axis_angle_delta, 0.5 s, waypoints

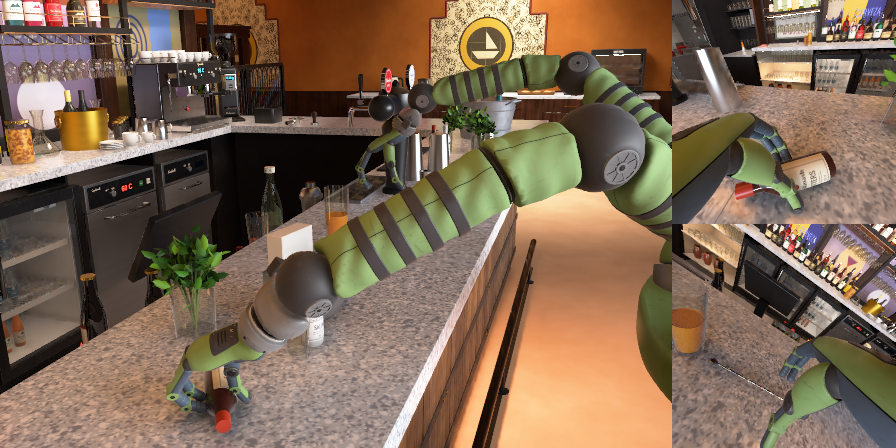R 803 -328 125, -4 0 -100, 100 1 -4, 80, tips 15 -7 144, 23 88 144, 6 88 143. L 758 608 23, 25 -36 -90, -83 -56 0, 45, tips 15 -9 147, 23 -69 144, 6 -69 144. Camera 317 1278 488, 35 -90 -27, -93 -36 -3

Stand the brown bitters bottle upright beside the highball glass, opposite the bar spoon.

right position: 0.0 0.0 0.0; gripper: 8.1; thumb: 0.0 0.0 0.0; index: 0.0 0.0 0.0; middle: 0.0 0.0 0.0
left position: 0.0 0.0 1.5; gripper: 2.6; thumb: 0.0 -2.9 0.0; index: -0.2 1.8 -0.6; middle: 0.0 1.0 -0.4
